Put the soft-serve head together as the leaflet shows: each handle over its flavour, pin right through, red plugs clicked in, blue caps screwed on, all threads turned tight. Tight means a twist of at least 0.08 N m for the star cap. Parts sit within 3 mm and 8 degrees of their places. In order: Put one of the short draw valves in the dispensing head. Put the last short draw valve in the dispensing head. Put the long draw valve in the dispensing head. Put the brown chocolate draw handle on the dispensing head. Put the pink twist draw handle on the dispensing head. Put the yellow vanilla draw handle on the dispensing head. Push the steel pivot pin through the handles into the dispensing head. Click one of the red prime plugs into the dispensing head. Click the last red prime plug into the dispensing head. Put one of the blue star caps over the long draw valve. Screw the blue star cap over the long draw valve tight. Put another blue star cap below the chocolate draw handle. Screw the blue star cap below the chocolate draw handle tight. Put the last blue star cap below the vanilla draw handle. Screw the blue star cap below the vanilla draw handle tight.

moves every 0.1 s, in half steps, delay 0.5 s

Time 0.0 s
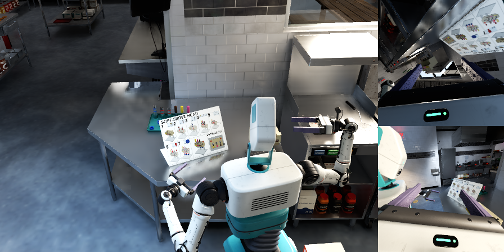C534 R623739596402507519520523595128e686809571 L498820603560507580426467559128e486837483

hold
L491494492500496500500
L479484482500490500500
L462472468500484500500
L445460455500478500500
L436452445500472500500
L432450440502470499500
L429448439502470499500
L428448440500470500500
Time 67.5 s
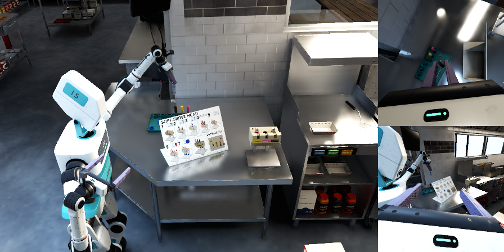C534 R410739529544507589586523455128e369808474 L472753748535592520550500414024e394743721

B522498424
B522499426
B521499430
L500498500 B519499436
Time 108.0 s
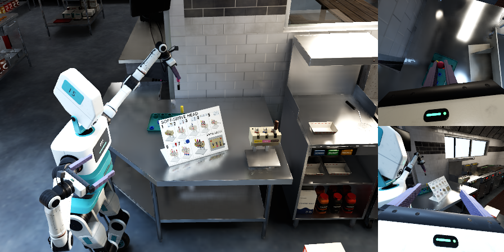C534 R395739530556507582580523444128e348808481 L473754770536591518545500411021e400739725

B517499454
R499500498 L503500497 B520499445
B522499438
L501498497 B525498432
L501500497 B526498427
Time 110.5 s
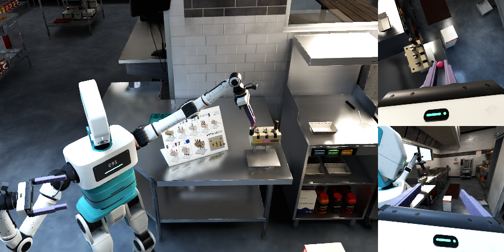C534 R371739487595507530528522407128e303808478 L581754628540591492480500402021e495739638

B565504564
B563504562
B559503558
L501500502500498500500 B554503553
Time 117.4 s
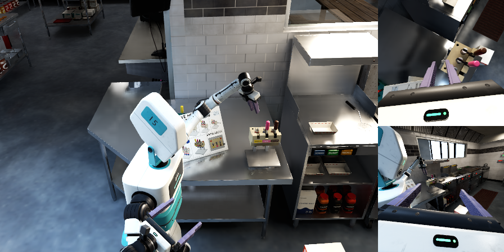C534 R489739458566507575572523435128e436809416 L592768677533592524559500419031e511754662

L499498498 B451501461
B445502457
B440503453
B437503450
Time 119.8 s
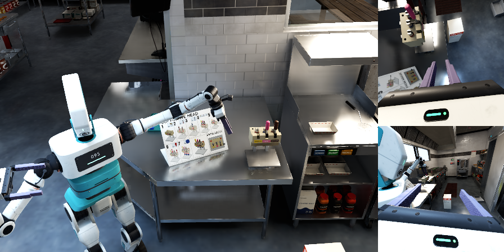C534 R337739508597507522520522405128e270809505 L548768626540592500501500400031e475754660

B493499564
B492499569
L499500503 B492500573
L499500503 B492500575
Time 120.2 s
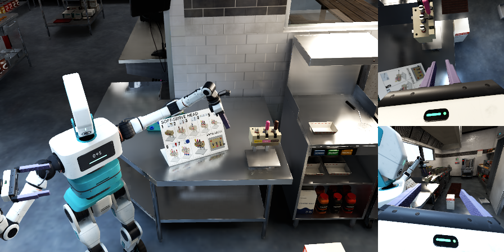C534 R345739508595507530528523407128e278809499 L545768643540592504509500400031e469754672

B492499576
B492499576
B493499573
B493500569
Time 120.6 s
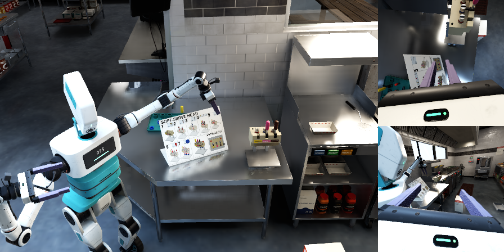C534 R360739511589507546543523413128e298809489 L534768677539592511526500404031e452754696

B493500563
B494500556
B495500548
L503500497 B496500539
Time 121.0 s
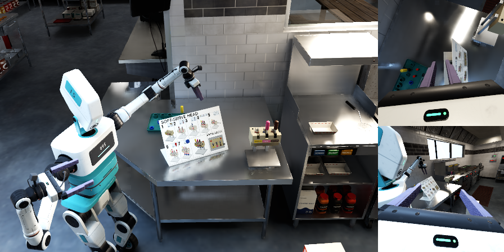C534 R381739520573507568565523427128e324809483 L506768727535592520551500414031e425754720

B497500528
R499500498 L501500497 B498500517
L503500497 B499500507
R499500498
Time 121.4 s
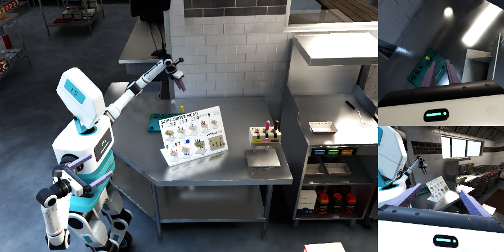C534 R395739531559507581578522441128e346809483 L477768758530592527567500425031e399754735

hold
hold
L498500501
hold
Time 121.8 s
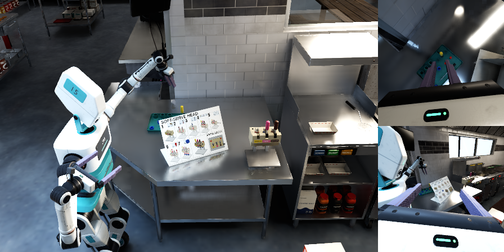C534 R401739536551507586583522449128e357809484 L461768770527592530573500432031e386754740

hold
hold
L504518505
L509538510500500500503
L515562514
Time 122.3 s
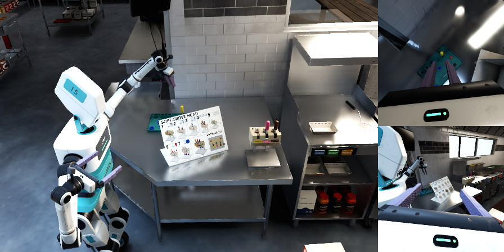C534 R401739536551507586583523449128e357809484 L462768769527592530573500432031e386754740

L518580517498502501505
L520590521
L522592522498500501500
L524594522498500501500
L522592522498500501500
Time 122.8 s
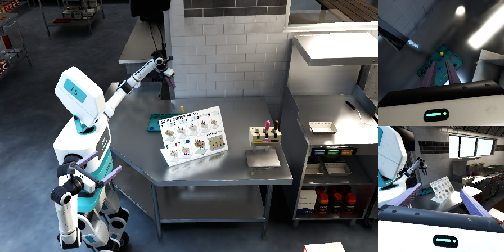C534 R401739536551507586583523449128e357809484 L462771770527592530574500432031e385756741

L520582521
L516570518
L514554512500502500500
L511536509
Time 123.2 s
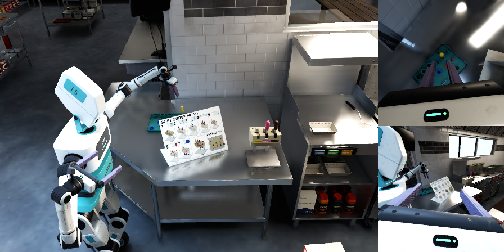C534 R401739536551507586583523449128e357809484 L467792775526592529573500432036e382761743

L506518504
hold
hold
L506514504
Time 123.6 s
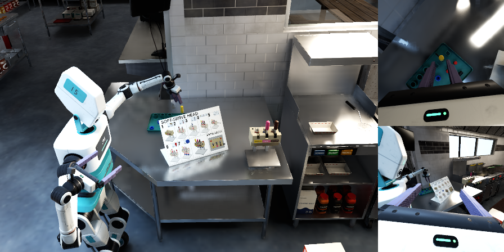C534 R401739536551507586583523449128e357808484 L471810780526593528573500432036e383765743

L511528509
L512538511e513500494
L513540513500502500500
L512534511
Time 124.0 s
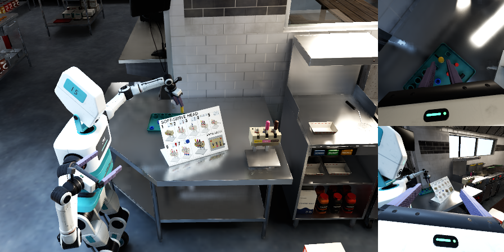C534 R401739536551507586583523449128e357809484 L473815781526593528573500431036e384766742

L507528508
L503516503
hold
hold
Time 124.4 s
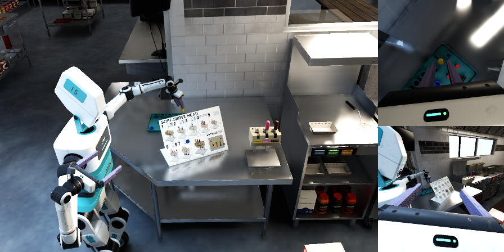C534 R401739536551507586583523449128e357808484 L474821783525593528573501431036e386767742

L501500502500500500465
L501500502
hold
hold
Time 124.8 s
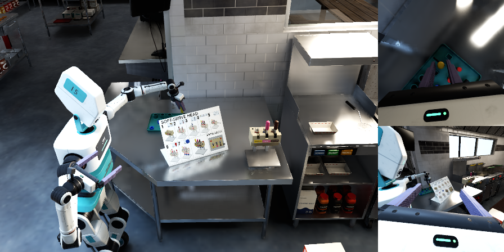C534 R401739536551507586583523449128e357809485 L476827784526593527572500431036e388768741

hold
hold
hold
hold
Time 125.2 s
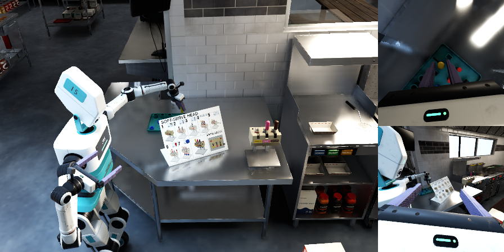C534 R401739536551507586583523449128e357809485 L476827784526593527572500431036e388768741

L500480500
L500460500
L499444498
L500436494
L505436482500502500500
L510440465500506500500
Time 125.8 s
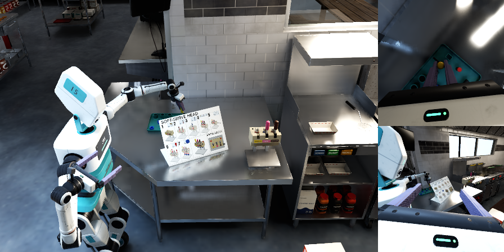C534 R401739536551507586583523449128e357808485 L476827784526593527572500431021e388768741

L515442444500510500500
L519444429500514500500
L523444421500516500500e514478491
L523442417500516500500e517474488
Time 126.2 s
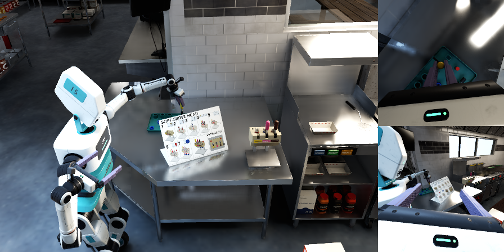C534 R401739536551507586583523449128e357808485 L476815784526593527572500431021e389765740

L521442415500514500500
L521442417498514501500
L522442419498516501500
L521444417500516500500
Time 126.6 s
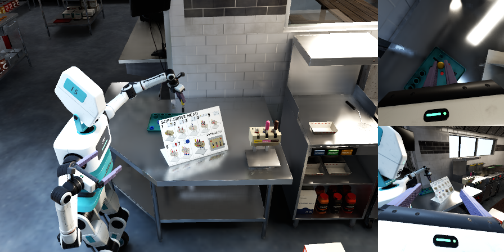C534 R401739536551507586583523449128e357809485 L479802773528593525567500425021e390762739

L521442417500516500500
L521442417500516500500
L521442417500516500500
L521444417500516500500e531460460
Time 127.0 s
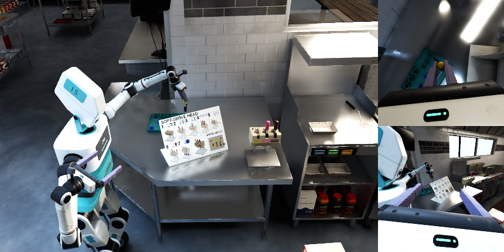C534 R401739536551507586583523449128e357809484 L485789754531593522558500418021e395757736

L521442417500516500500
L519442418500514500500
L520446420500514500500
L519450429500514500500
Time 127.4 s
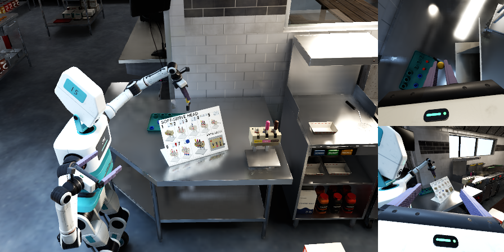C534 R401739536551507586583523449128e357808484 L490776736533593518547500412021e402751730

L514460445500510500500
L509472463499506498500
L505488484499504498500
hold
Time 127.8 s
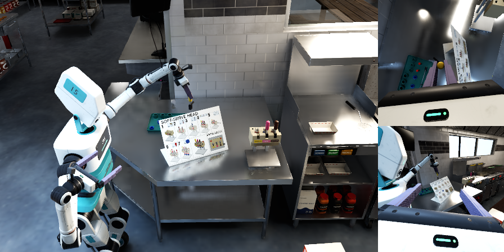C534 R401739536551507586583523449128e357809484 L495764717535593514536500407021e410743720

L500500500
L500500500
B500500499
B501500494
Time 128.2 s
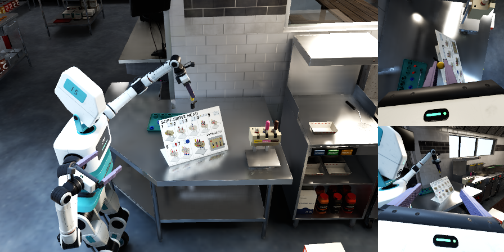C534 R401739536551507586583523449128e357809484 L498755705536593511529500404021e414737710

B503500483
B505500471
L503500495 B507500460
R499500498 B509499450
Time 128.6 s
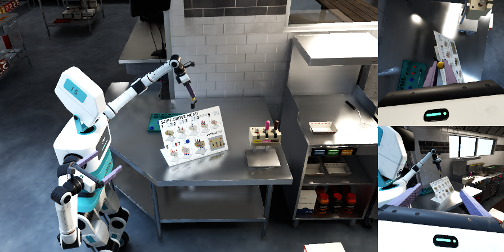C534 R401739536551507586583523449128e357809484 L498754704536593510528500404021e415737710

B511499441
B512499435
R499500498 L501500497 B513500430
B513500426
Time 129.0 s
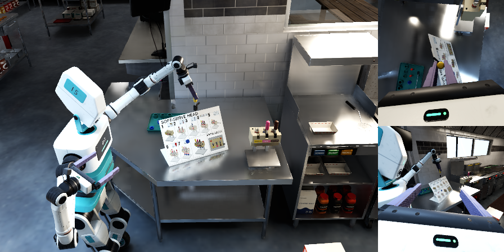C534 R398739533555507583580522445128e352809484 L504754696537593508523500403021e421737706

B513499424
B513499425
B513499428
B512499433
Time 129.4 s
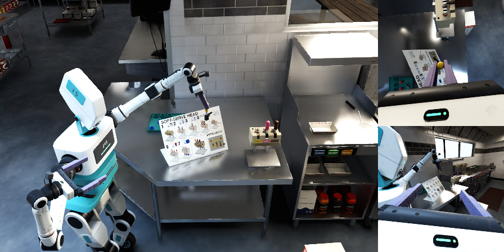C534 R388739523569507572569523432128e333808482 L521754664537593502506500400021e441736688

B511499440
B510500447
L499498503 B508500456
B506500467
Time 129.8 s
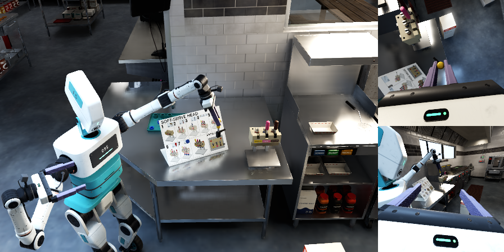C534 R372739512584507554552523417128e310808486 L534754619537593493482500402021e462736661

R501500502 L501498504 B504500479
B502500491
R503500501 L501500504 B504500501
B513500510
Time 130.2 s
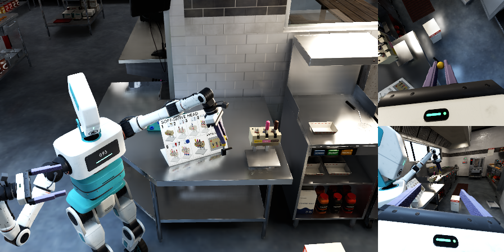C534 R358739506593507537535523409128e291808492 L537754581535593487464500407021e474736636

B525500518
B536500525
R505502496 L504504499 B545501530
B553502535
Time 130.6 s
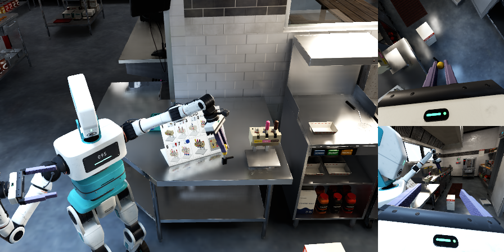C534 R352739505595507531528523407128e285808496 L536754567534593484457500410021e477736626

B558502540
B562502543
R502500499 B564503544
B564503544
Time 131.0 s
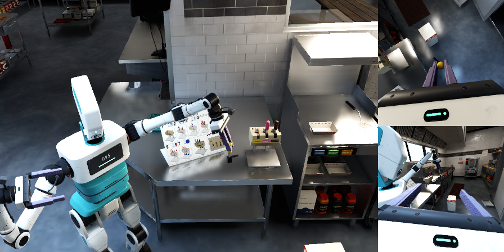C534 R364739498593507535533522408128e297808485 L544754569535593485462500408021e483737626

B561503543
B557502540
B551502535
B543501530
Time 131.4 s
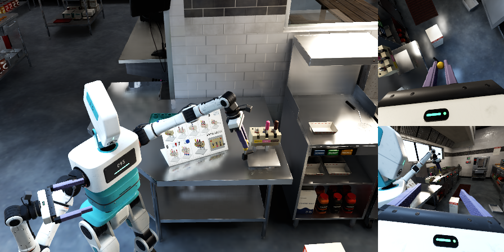C534 R395739483588507546544523413128e330809462 L566754575536593490473500404021e498737624

B534501524
B524500517
L497498499 B513500509
hold
